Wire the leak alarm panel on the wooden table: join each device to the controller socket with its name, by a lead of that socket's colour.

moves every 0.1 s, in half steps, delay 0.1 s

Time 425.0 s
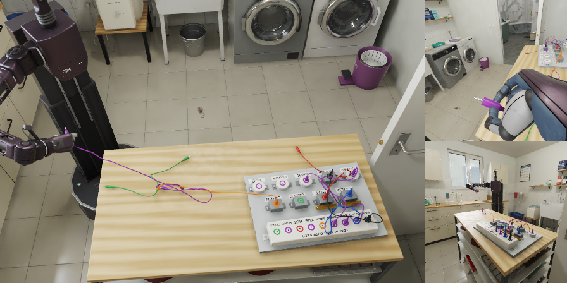C552 R357775479488567574599500516002t515528590i516547592m506538552r491536547l482535542e282746475

R500484504t502512494i502488493
Rt503514493i501487492
Rt503515492i502486491
Rt503516491i503485490
R499496503
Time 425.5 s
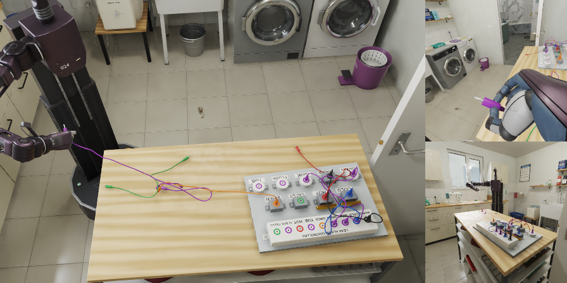C552 R357772479488567574599500516001t514529590i516547591m506538552r491536547l482535542e283741475

hold
hold
hold
hold
hold
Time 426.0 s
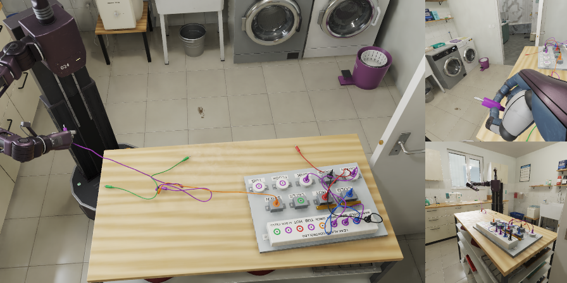C552 R357772479488567574599500516001t514529590i516547591m506538552r491536547l482535542e283741475

hold
hold
hold
hold
hold
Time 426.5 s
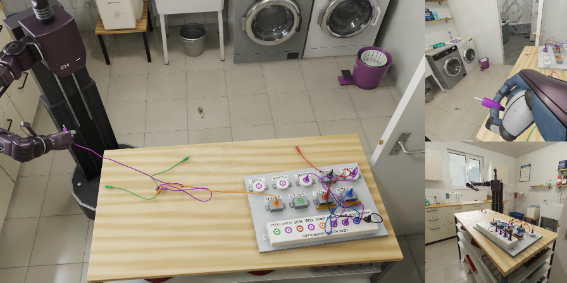C552 R357772479488567574599500516001t514529590i516547591m506538552r491536547l482535542e283741475

hold
hold
hold
hold
hold
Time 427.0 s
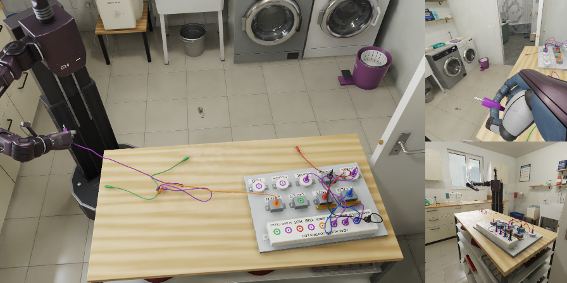C552 R357772479488567574599500516001t513529590i516547591m506538552r491536547l482535542e283741475

hold
hold
hold
R502490503499500498500
R504480507498502497500t504516491
R511466510499504494500
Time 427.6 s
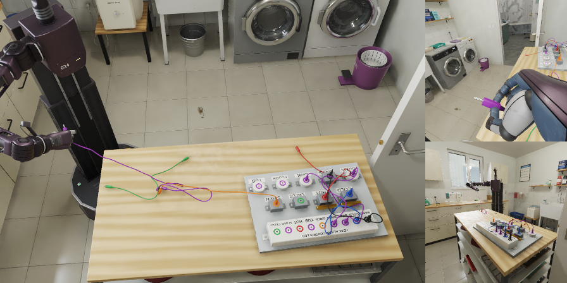C552 R357771479488567574599499516001t513529590i516547591m506538552r491536547l482535542e283740475

R516454511503508493500
R523442514512512493500
R527436517519516493500
R529436517527518495500
R530436519532520495500
